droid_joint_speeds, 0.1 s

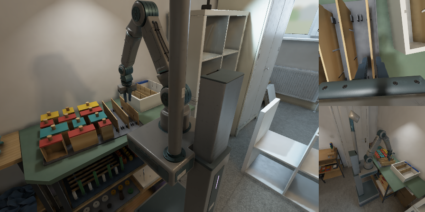R joints -1 24 1 125 -5 22 15, 494 1 138, 15 -3 -99, -16 -99 0, 20. Torso joints 611. Base. Camera -382 501 617, 65 -59 -48, -68 -74 -2

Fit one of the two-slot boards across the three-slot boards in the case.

[-0.02, 0.08, -0.01, -0.01, -0.01, -0.07, 0.01, 0.82, -0.001, 0.000, 0.000, 0.00]
